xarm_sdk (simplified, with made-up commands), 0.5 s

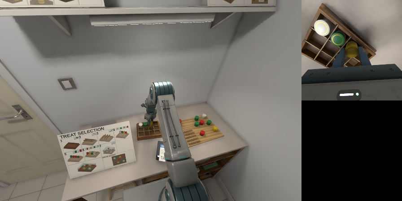R 640 -28 65, -1 0 -100, 63 -77 -1, 34. Base. Head -14 40. Camera 6 129 855, 74 -19 -64, -24 -97 0
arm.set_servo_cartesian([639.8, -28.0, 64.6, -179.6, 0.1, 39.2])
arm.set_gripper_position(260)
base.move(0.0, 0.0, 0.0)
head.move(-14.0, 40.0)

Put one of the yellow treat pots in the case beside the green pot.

arm.set_servo_cartesian([639.7, -27.9, 51.4, -179.7, 0.0, 39.2])
arm.set_gripper_position(1)
